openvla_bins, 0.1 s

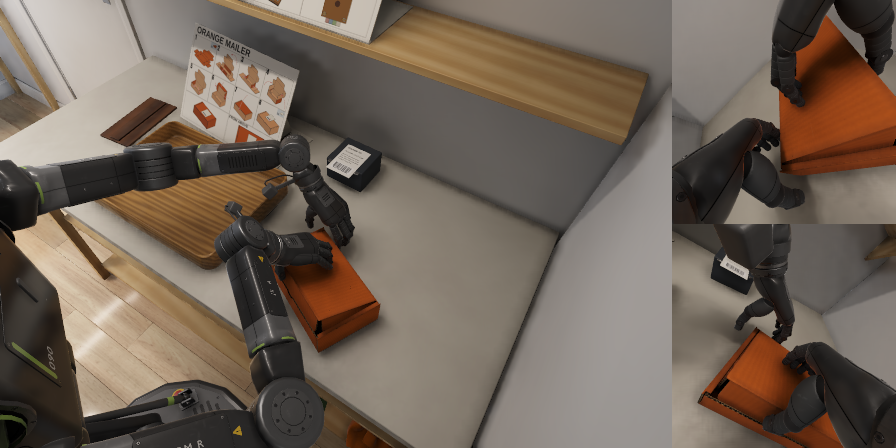R -76 91 932, 4 59 80, 86 -43 28, 82, tips 15 -1 124, 21 95 125, 4 96 124, -13 94 122, -28 95 107. L -28 25 1037, -5 59 80, -77 -53 35, 77, tips 15 -1 124, 20 -93 125, 4 -93 125, -13 -93 122, -27 -91 108. Base. Camera 894, 1 -62 -78

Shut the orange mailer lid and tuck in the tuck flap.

127 131 130 122 121 134 211 128 128 128 128 128 128 128 128 128 128 128 128 128 128 128 128 128 128 128 128 128 203 128 128 128 128 128 128 128 128 128 128 128 128 128 128 128 128 128 128
